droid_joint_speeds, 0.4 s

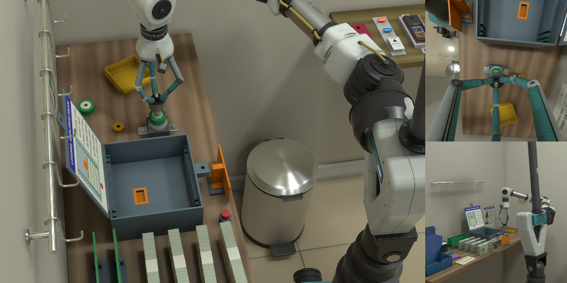R joints 109 61 -85 92 -84 105 -131, 544 -314 126, 0 0 -100, 96 -29 0, 16, tips 0 -14 198, 13 7 199, -13 7 199. Torso joints 250. Base. Camera 495 790 1276, -5 -64 -77, -100 4 4

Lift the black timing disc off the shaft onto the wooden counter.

[0.00, 0.00, 0.00, 0.00, 0.00, 0.00, 0.00, 0.99, 0.000, 0.000, 0.000, 0.000, 0.000, 0.000, 0.000, 0.000, 0.003, 0.000, 0.000, 0.000, 0.000]
